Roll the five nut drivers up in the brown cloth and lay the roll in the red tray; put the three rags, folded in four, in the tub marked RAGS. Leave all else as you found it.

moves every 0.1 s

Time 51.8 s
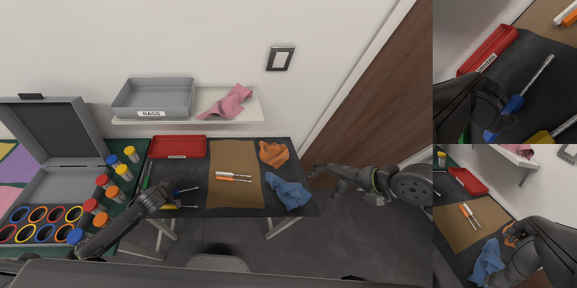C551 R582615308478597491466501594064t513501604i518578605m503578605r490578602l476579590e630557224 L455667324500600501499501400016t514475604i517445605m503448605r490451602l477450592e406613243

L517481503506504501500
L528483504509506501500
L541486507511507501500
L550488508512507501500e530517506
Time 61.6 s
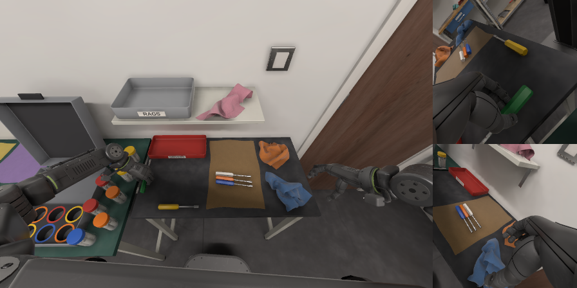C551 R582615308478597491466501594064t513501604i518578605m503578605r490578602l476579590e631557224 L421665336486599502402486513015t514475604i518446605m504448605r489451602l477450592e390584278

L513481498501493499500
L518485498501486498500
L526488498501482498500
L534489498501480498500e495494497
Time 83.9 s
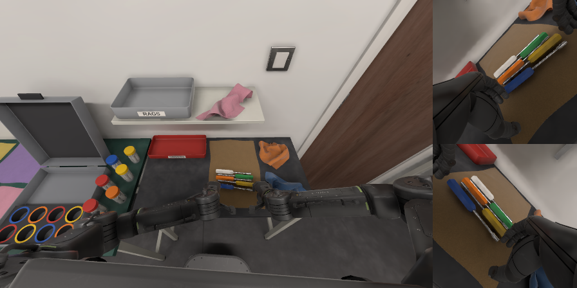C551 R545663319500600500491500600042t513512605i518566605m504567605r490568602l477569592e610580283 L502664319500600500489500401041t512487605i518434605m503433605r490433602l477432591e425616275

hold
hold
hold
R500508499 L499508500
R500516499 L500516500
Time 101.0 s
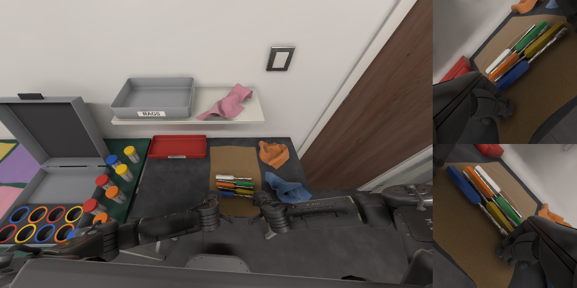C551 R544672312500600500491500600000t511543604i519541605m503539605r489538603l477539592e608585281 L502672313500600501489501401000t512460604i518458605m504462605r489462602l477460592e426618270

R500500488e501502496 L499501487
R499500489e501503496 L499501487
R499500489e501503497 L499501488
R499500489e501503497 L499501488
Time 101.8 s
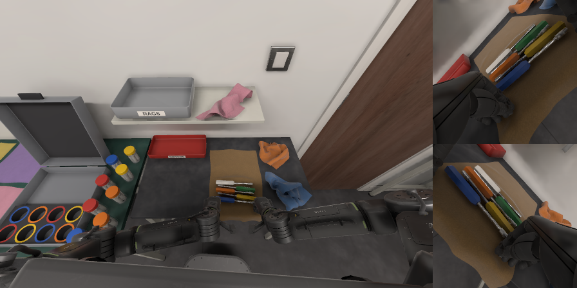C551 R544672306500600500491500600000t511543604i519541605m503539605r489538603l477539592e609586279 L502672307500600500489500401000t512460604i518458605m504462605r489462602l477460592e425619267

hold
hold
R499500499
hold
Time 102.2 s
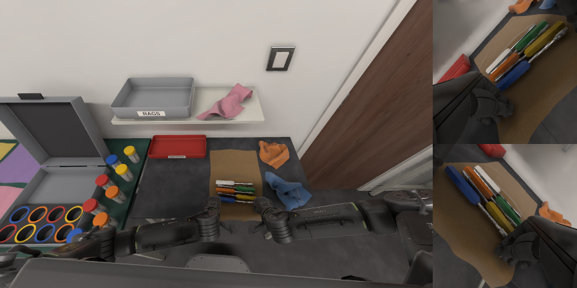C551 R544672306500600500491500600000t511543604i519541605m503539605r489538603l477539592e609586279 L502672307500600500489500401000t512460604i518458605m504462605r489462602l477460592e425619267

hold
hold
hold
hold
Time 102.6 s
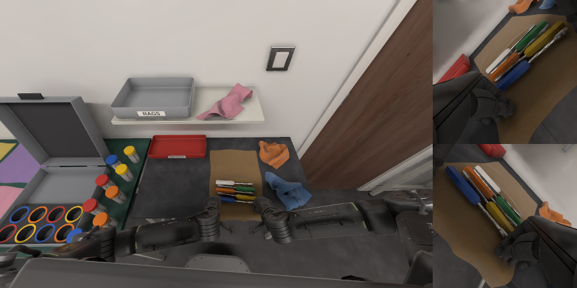C551 R544672306500600500491500600000t511543604i519541605m503539605r489538603l477539592e609587279 L502672307500600500489500401000t512460604i518458605m504462605r489462602l477460592e425619267

hold
hold
hold
hold
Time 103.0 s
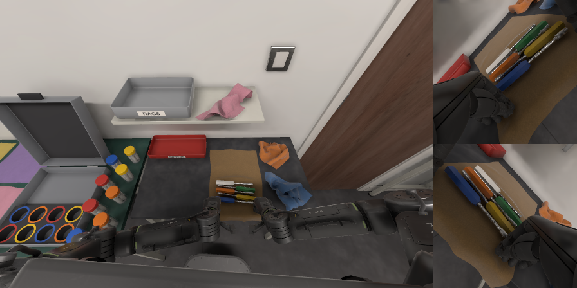C551 R544672306500600500491500600000t511543604i519541605m503539605r489538603l477539592e609587279 L502672307500600500489500401000t512460604i518458605m504462605r489462602l477460592e425619267

hold
hold
hold
hold
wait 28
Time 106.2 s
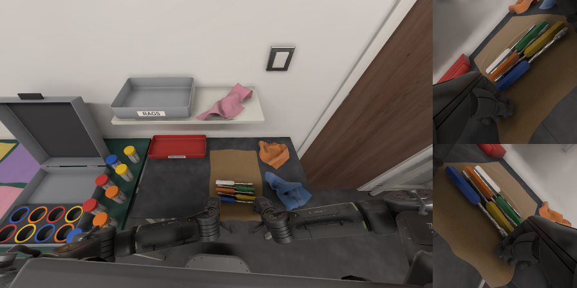C551 R544672306500600500491500600000t511543604i519541605m503539605r489538603l477539592e609587279 L502672307500600500489500401000t512460604i518458605m504462605r489462602l477460592e425619267

hold
hold
hold
hold
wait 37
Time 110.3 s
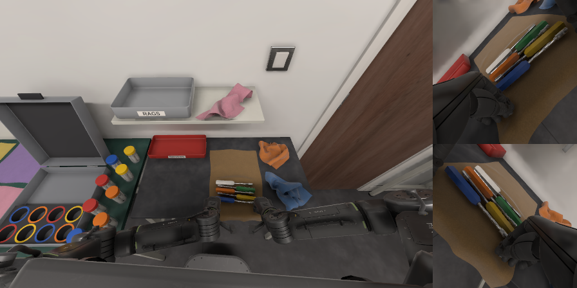C551 R544672306500600500491500600000t511543604i519541605m503539605r489538603l477539592e609587279 L502672307500600500489500401000t512460604i518458605m504462605r489462602l477460592e425619267

hold
hold
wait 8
R500494498t504519491i498487494m501495497r500501500l500501500 L500494498t504478490i498513494m500505497r500499500l500499500
R500488498501500500500t503511495i498491496m501497498l500502500 L500489497t502487494i499509496m500502498r500498500
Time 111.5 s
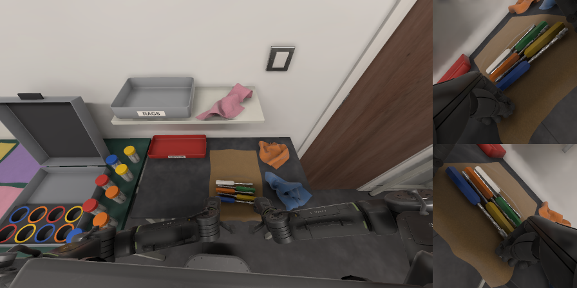C551 R544671306500600500491500600000t511543604i517542605m502539605r489538602l477540592e609586279 L502671307500600500489500401000t512460604i520459605m504462605r489462602l477460592e425619267

R500487497504499501500t502495500i500502500m501505500r500507500l500507500 L499487497503501499500t501503499i499499499m500493500r500493500l499494500e498501492
R500490496506498501500t502494501i501501500m501503500r500504500l500504500 L499490496506502498500t500504500i498497500m500497500r500497500l500497500e496502486
R499493494510496502500t502489501i500507501m500507501r500508500l500506500 L499493493510504498500t501509501i499495500m499493501r500493500l500493500e494503479
R500495493512495503500t500492501i500501500m500504501r500503500l500503500 L499495492513505497500t500507501i499499500m499496501r500497500l500496500e493503475
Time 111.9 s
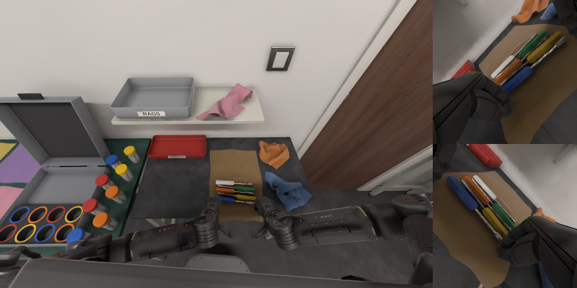C551 R544668305498600508488491599000t512540603i518546606m503542604r489545602l477546592e612586276 L502668306502600508486509401000t513462604i519454605m504457605r489455602l477454592e424620263

R500496493514495503500t500487501i501507500m499510501r500507500l500506500 L498496492514505497500t500512501i499494500m499490501r500492500l500492500e492503472
R500497492514494503500t500494501i500501500m500503501r500502500l500503500 L498497491514505497500t500504500i499499500m500497500r500498500l500497500e492502472
R500498492514494503500t500492500i500506499m500507500r500506500l500507500 L498498491514505497500t500508500i500493500m500493500r500493500l500493500e491500477
R501498492514494503500t501497500i499501499m501502500r500502500l500504500e506508479 L498498490515505497500t500503500i500497500m500498500r500498500l500498500
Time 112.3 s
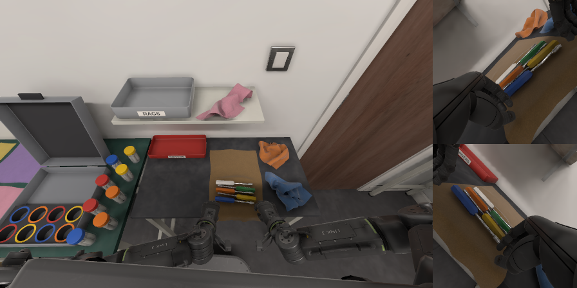C551 R544667304494597523482476596007t512530604i518549606m503549606r489549602l477550592e614587272 L502667304506597523481524405006t512470604i518451605m503451605r489451602l477449592e421621253

R501499491514494503500t501493500i499507499m501507499r500508500l500507500 L497499490515506497500t500508500i500492500m500493500r500492500l500493500
R501499491515494503500t500498500i499502500m500502500r500503500l500502500 L498499490514506496500t500502500i500498500m500498500r500498500l500498500
R501499492515494503500t500493500i500507500m500507500r500507500l500507500 L498500490514506496500t500507500i500493500m500493500r500493500l500493500
R500499493514494503500t500497500i500503500m500503500r500502500l500503500 L498500492514505496500t500502500i500498500m500498500r500498500l500498500
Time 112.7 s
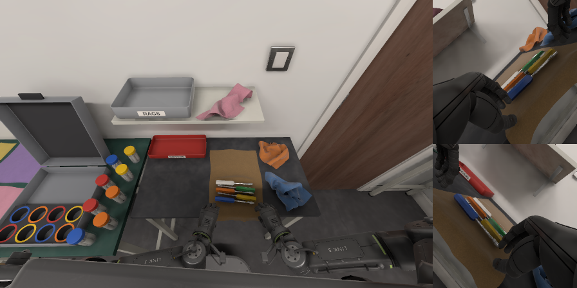C551 R545666301487590541476457587020t512523604i517556605m503556605r489556602l477558592e615590265 L501666301513590541475543413020t512477604i518444605m503444605r489444602l477442592e417619249

R500500493514494503500t500492500i500508500m500508500r500507500l500508500e500508488 L498500493514505497500t500508500i500493500m500493500r500493500l500493500
R500501494514495504500t500498500i500502500m500502500r500502500l500502500e499509486 L498501493514505497500t500502500i500498500m500498500r500498500l500498500
R499502494513495504500t500493500i500507500m500507500r500507500l500507500e498510488 L499502494513505496500t500507500i500493500m500493500r500493500l500493500
R499504494512495505500t500497500i500502500m500502500r500503500l500502500e496510489 L500504495512505495500t500502500i500498500m500498500r500498500l500498500
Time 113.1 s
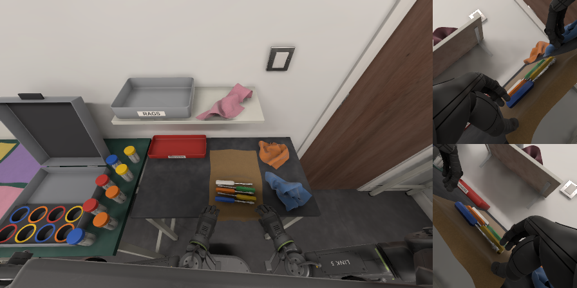C551 R544666300480581554473442577032t512518604i518562605m503562605r489562603l476564592e615593261 L501666299520581555472558423031t512483604i518438605m503438605r489438602l476436592e415618247

R498506495512495505500t500492500i500507500m500507500r500508500l500507500e494513489 L500507496512505495500t500507500i500493500m500493500r500493500l500493500
R497508496512495505500t500497500i500502500m500502500r500502500l500502500e493514487 L501509496512505494500t501502500i500499500m500498500r500498500l500498500
R497510496512495505500t500493500i500507500m500507500r500506500l500507500e491517487 L501510496512505494500t501507500i500494500m500493500r500493500l501495500
R497511496512495505500t500498500i500502500m500502500r500501500l501502500e489517488 L502511496511505495500t500502500i500498500m500499500r500498500l500499500
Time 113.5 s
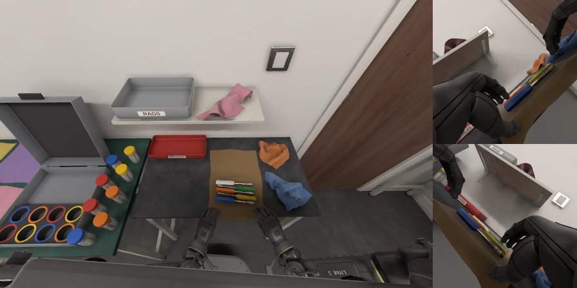C551 R543669299471571564472430565043t512511604i518567605m503567605r489568603l476570592e612598257 L502669298529571565473571435042t513488604i518434606m503433605r489432602l477431592e416619248

R496512496512495505500t500493500i500507500m500507500r500507500l501506499e487518489 L502512496511505495500t500507500i500493500m500494500r500493500l500493500
R496512496511495505500t500498500i500501500m500502500r500502500l500501499e485518489 L502512496511505495500t500502500i500498500m500499500r500499500l500497500
R496512496511495505500t500493500i500506500m500507500r500507500l500504500e484518490 L502512497511505495500t500507500i500493500m500493500r500494500l500494499
R497511497511495505500t500498500i500501500m500501500r500501500l500502500e484518491 L501511497511505495500t500502500i500499500m500498500r500499500l500499500
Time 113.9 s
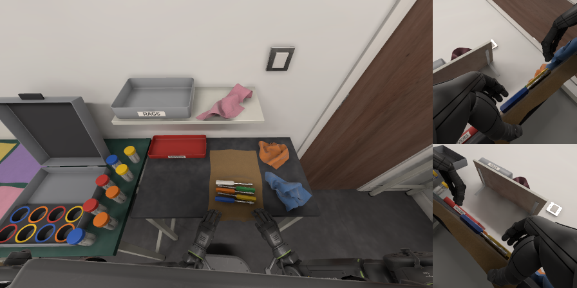C551 R542673298464560571473420554051t512508604i518571605m503571605r489572603l477573592e607605253 L503673298536561571473580446049t513492604i518429606m503430605r489429602l477427592e420621250

R498510498510495505500t500493500i500507500m500506500r500507499l501504499e484516492 L500510499510504495500t500507500i500494500m500493500r500493500l500494498
R499508500508496504500t500490500i500511500m500510500r500510499l500508497e486514494 L500508500509503496500t500511500i500490500m500490500r500490500l500492497e513505501
R500506504506498502500t501486499i500515499m500515500r500515500l500511496e489509497 L500506504t500515499i500487500m500485500r500487500l501492497e510504499
R500505508503499501500i500510499e493506499 L500505507502501499500e507503499
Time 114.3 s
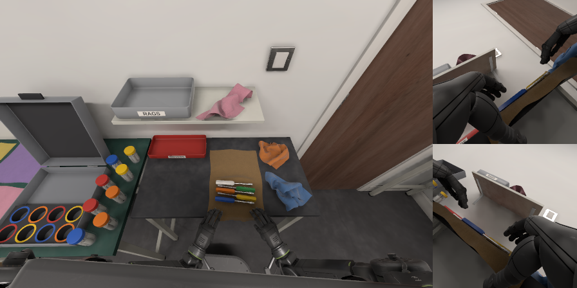C551 R542676299457550575475413543078t513495604i518585605m503585606r489586602l477582589e602610251 L503676299542550576476587456077t512506604i518416606m503416606r489416602l477418589e425622251

R500504511l499507497e495504500 L500504512i500494499r500493500l500494497e505502502
R501503514t500498500e496503501 L500503514
R500502513e498502500 L500501514l499496498
R501500512e499501500 L501500512
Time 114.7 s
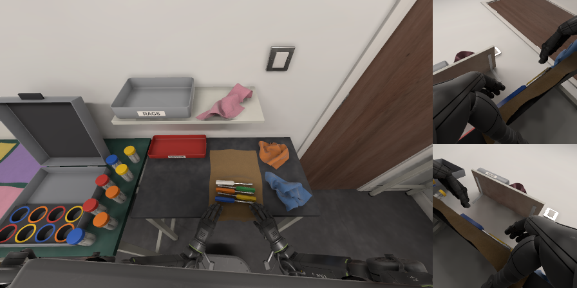C551 R542677304457550575475413543081t513491604i518588605m503588605r489589602l476586587e601611251 L503677303542550576476587456080t512509603i518412605m503412605r489411602l477413587e427623252

R500499511 L501499511
R500498509 L500498509
R500498506 L499498506
hold
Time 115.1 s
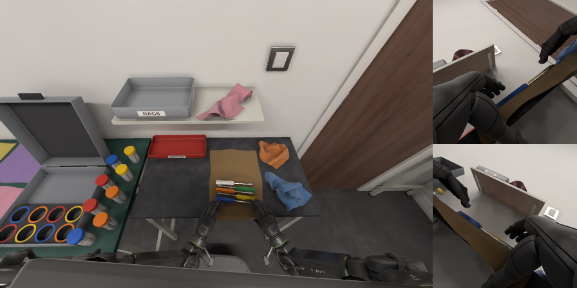C551 R542677307457550575475413543081t513491604i518588605m503588605r489589602l476586587e600611252 L504677306542550576476587456080t512509603i518412605m503412605r489411602l476413586e427623254

hold
L500500499
hold
Rt500502501i500498501m500497500r500497500l500499500 Lt500498501i499502501m500502500r500503500l500501501
R500498499 L499498499
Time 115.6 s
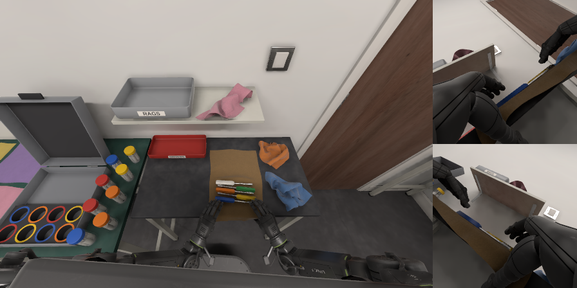C551 R542677307457550575475413543081t513491604i518588605m503588605r489588602l477585587e600611252 L504677307542550576476587456080t512509604i518412605m503412605r489412602l476414587e427623254

R500497498t500504501i500495501r500499500l500498501 L499497498t500495501m500502500r500501500l500502501
R500496498t500501500i500499500m501500500r500495500l500498501 L499496497m501500500r500505500l500504502
R500496497t500506501i500498500m500499500r500495500 L499496497t500491502i500503501m500501500
R500496497t500502500i500497500m500495500r500497500 L498496497t500497500i500504500m500505500r500503500l500501501
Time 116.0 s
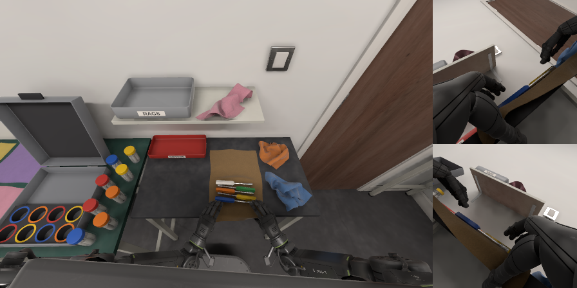C551 R542675306457550575475413543077t513495605i518584605m504585605r489582602l477581590e601610251 L503675306542550576476586456074t513502605i517415606m503414605r489418603l476418589e426622254

R501496497i500495500r500496500l500499501 L498497497t500497500r500504500l500501501
R501497495i500496500m500495500r500496500 L498498495i500502499m500505500r500504500l500502501
R501499494t500503500i500496500m500495500l500497501 L499498494t500498499i500503499m500505500l500504502
R500499492t500502499i500496500m500495500r500496500 L499498493i500505500m500505500r500504500
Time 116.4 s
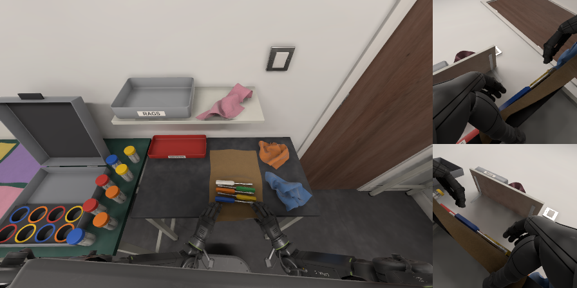C551 R543675305457550575475413543068t513498605i518578606m503578605r489578602l477578590e603609251 L503675304542550576476586456066t513499605i517420605m503421605r489421602l476420590e425622253

R500498492t500505500i500496500m500495500r500496500l500496502 L498498493t500497500i500506500m500505500r500504500l500504502
R500497493i500496500m500495500r500496500 L498498493t500495500i500506500m500505500r500504500l501504502
R500496494t500504500i500496500m500495500r500496500l500495501 L498497493i500503500m500501500r500505500l501506501
R500496495t500504500i500496500m500495500r500496500 L499496494t500489500i500505501m500502500r500505500l500505501
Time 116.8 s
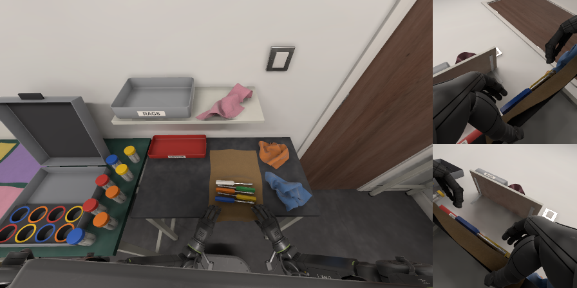C551 R543674303457550575475413543059t513502605i517573606m503573605r489574602l477574592e604609250 L503674302542550576475586456056t513495605i517426605m503426605r489426602l477426592e424622252

R500497496t500506500i500496500m500495500r500496500l500495500 L499496495t500497500i501505500m500505500l500502500
R500497496t500504500i500496500m500496500r500495500 L499497496t500496500r500504500l499500499
R500497497t500506500i500496500m500495500r500495500l500496500 L498497497t500497500i500504500m500505500r500505500l499499499
R501497497t500503500i500496500r500495500 L498497497i500504500m500505500r500505500l499498499
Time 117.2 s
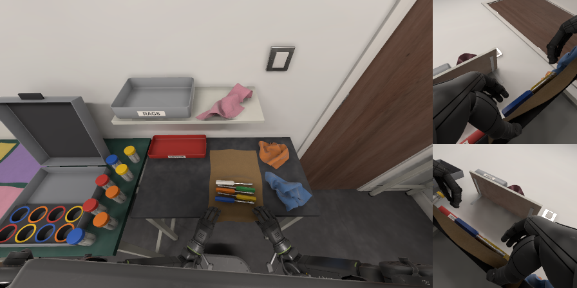C551 R543673302457550575475413543046t513508605i517568606m504567605r489568602l477568592e604608249 L502673301542550576475586456044t513489605i518432605m503431605r489432602l477432593e422621251

R501497497t500506500i500495500m500495500r500495500l500496500 L498497497t500496500i500505500m500505500r500505500l499501498
R500497497i500495500m500496500r500496500 L499497497t500496500i500505500m500505500r500504500l499504498
R500497497t500506500i500494500m500495500r500495500l500496500e502499495 L499497498t500498500i500501500m500501500r500505500l500493498
R500497497l500496500 L499497498t500492499i500504500m500502500r500505500l500496499
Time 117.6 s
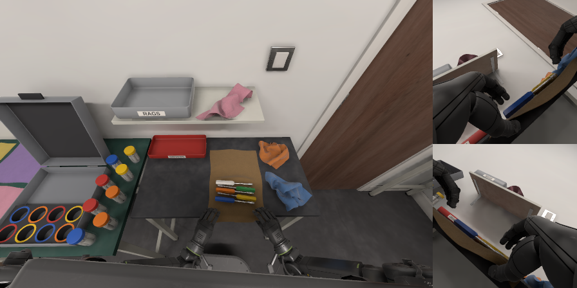C551 R543672301457550575475413543035t513514605i517562606m504561605r489562603l477564592e605607248 L502672300542550576475586456036t513485605i518437605m503436605r489438603l477429592e421621251

R501497497t500504500i500494500m500495500r500495500l500496500 L499497497t500496500i500505500m500505500r500505500l500503500
R501498497t500505500l500496500 L499498497t500496500l500511500
Rt500505500i500495500m500495500r500495500l500496500 L498500497t500497500i500505500m500505500r500505500l500511500
R500501497t500506500l500496500 L498501497t500496500i500505500m500505500l500508500
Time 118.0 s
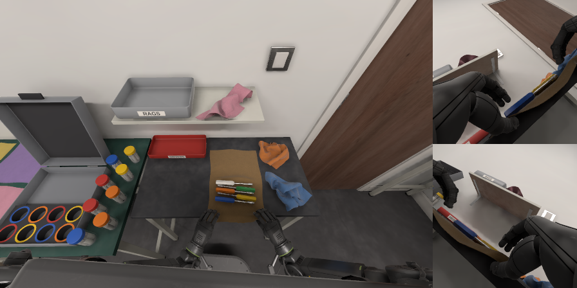C551 R544671300457550575475413543024t513519605i517556606m504556605r489557603l477559592e606607247 L502672299542550576476586456025t513480604i518443605m503441605r489444603l477440592e421621250

R500501497t500506500i500495500m500495500r500495500l500495500 Lt500496500i500505500m500505500r500505500
R500501497t499506500l500496500 L499501497t500496500i500505500m500505500l500505500
R501501497t499506500i500495500m500495500r500495500l500495500 L499501497t500496500i500505500m500505500r500505500l500506500
R501501497t500506500l500496500 L499502497t500496500i500504500m500505500
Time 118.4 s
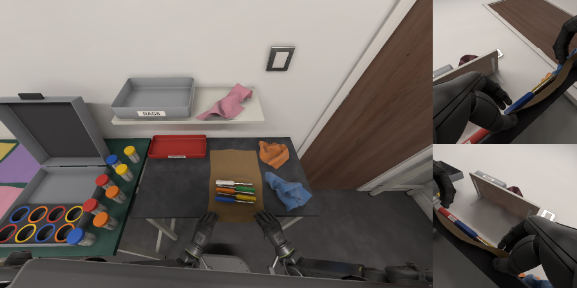C551 R544672299457550575475413543012t512526605i517551606m504551605r489552603l477553592e606607247 L501672299542550576476587456014t513475605i518449606m503447605r489449603l477446592e421621250

R500501497t500505498i500496499m500498499r500492500l500492500 L499502497t500496500i500506500m500505500r500505500l500506500
R500501497t500503500i500497500m500498500r500497500l500498500 L499501497t500495500i500506500m500505500r500506500l500506500
R500501497t500505500i500494500m500495500r500494499l500494500e499501495 L499501497t500495500i500506500m500505500r500506500l500506500
R500501498t500503500m500496500r500494499l500494500 Lt500495500i500506500m500505500r500506499l500506500
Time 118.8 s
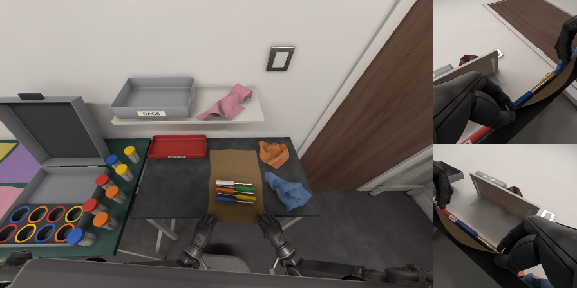C551 R544673298457550575475413543003t513531605i517546606m504547605r489546602l476548592e606608246 L501673298542550576476587456002t513470605i518455606m503453606r489455603l476453592e421621250

Rt500505500i500493499m500495500 Lt500495500i500506499m500506500r500506499l500506499
Rt500505500i500494499m500495500r500495500l501494500 Lt499495500i500506498m500506500r500506500l501506499
Ri500494498m500495500r500496500 Lt500494500m500506500
Rt500507499m500494499 Lt500493499
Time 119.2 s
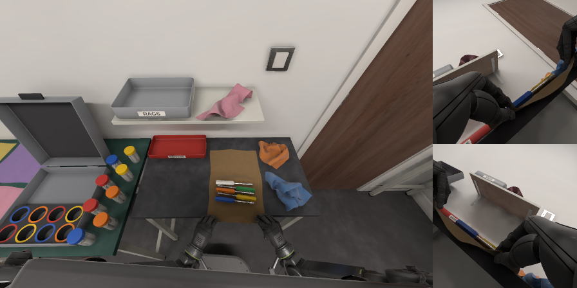C551 R544673298457550575475413543000t512531606i518542605m503543606r489539602l477541592e605608245 L501673298542550576476587456000t512467606i518459605m503459606r489462603l477460591e421621250

Rm500498499 Lt501491499
Rt501516495i499493498m500496498 Lt501489497i499504499m500504498
Rt502523492i499490496m500495497 Lt502482493i498508497m501506497
Rt503525490i498488495m501494497 Lt502476491i498513495m501508496
